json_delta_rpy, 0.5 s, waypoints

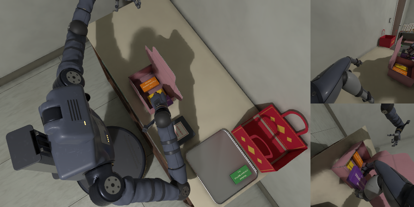R 430 58 896, 44 9 -89, -15 99 2, 46, tips 14 15 124, 23 76 125, 6 76 125, -10 42 56, -22 41 51. L 464 570 1029, -8 -59 -81, -91 37 -18, 96, tips 15 12 123, 23 -106 124, 6 -106 125, -10 -40 66, -21 -39 59. Base. Camera 235 -282 2054, 13 29 -95, 91 -41 0

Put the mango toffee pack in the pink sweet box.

{"right": {"position": {"x": -9.8, "y": 78.6, "z": -4.2}, "rotation": {"roll": 0.0, "pitch": 0.0, "yaw": -0.5}, "grip": 0.33, "thumb": {"thumb_x": 0.9, "thumb_y": 20.9, "thumb_z": -3.9}, "index": {"index_x": -1.0, "index_y": -11.1, "index_z": -1.9}, "middle": {"middle_x": 0.6, "middle_y": -11.1, "middle_z": -3.4}, "ring": {"ring_x": -0.2, "ring_y": 0.2, "ring_z": -0.1}, "little": {"little_x": 0.4, "little_y": 0.0, "little_z": -0.1}}, "left": {"position": {"x": -0.2, "y": -0.1, "z": 0.2}, "rotation": {"roll": -0.1, "pitch": 0.0, "yaw": 0.0}, "thumb": {"thumb_x": -0.1, "thumb_y": -0.3, "thumb_z": 0.1}, "index": {"index_x": -0.1, "index_y": -0.1, "index_z": -0.1}, "middle": {"middle_x": 0.1, "middle_y": 0.0, "middle_z": 0.0}, "ring": {"ring_x": 0.0, "ring_y": 0.0, "ring_z": -0.2}, "little": {"little_x": 0.2, "little_y": -0.1, "little_z": 0.1}}}
